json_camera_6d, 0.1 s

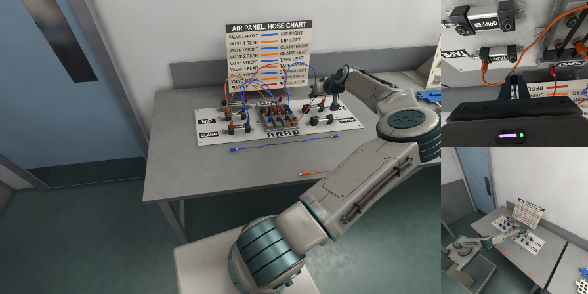R 431 -239 905, -8 3 100, -99 11 -9, 13. Base. Camera 658, 0 -64 -77
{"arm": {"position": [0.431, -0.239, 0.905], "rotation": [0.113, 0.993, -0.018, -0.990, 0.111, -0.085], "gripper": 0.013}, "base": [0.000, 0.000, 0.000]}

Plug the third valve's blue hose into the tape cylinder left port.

{"arm": {"position": [0.429, -0.235, 0.920], "rotation": [0.114, 0.993, -0.016, -0.990, 0.112, -0.081], "gripper": 0.000}, "base": [0.000, 0.000, -0.001]}
